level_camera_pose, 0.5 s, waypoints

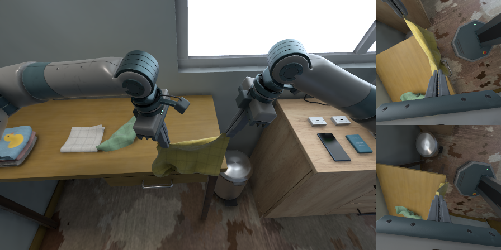R 133 447 359, -27 96 6, 6 8 -100, 2. L -70 461 329, 10 99 8, -21 10 -97, 3. Base. Head -3 49. Camera 1487, 0 75 66, 100 0 0
R533612340473596506506508400002 L482615332510599508479510403003 B500500500 E500500

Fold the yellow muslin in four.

R533622357475597494505496400000 L481625348510600500479502402006
